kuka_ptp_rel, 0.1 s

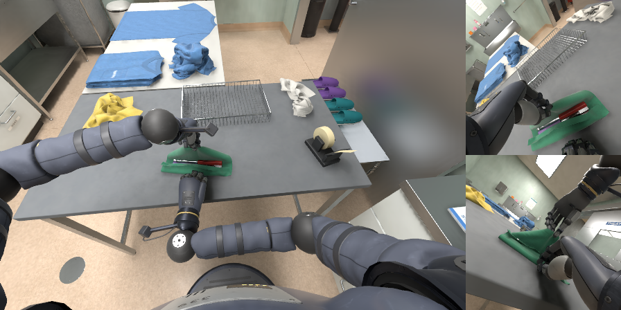R joints 29 0 -91 90 -53 -98 92, 445 93 860, 70 -9 -71, 70 -8 71, 0, tips 15 44 124, 21 54 125, 4 50 125, -13 51 122, -28 53 109. L joints 67 37 -81 114 38 -77 71, 522 76 946, 0 -4 -100, -99 15 0, 0, tips 17 -41 125, 26 -51 126, 4 -50 125, -13 -47 122, -28 -49 109. Torso joints 736. Base. Head -6 54. Camera 123 -7 1437, 58 -6 -81, -10 -99 0

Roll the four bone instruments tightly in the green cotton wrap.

L: PTP_REL {A1 0.05, A2 0.10, A3 0.08, A4 0.31, A5 0.08, A6 -0.22, A7 0.07}
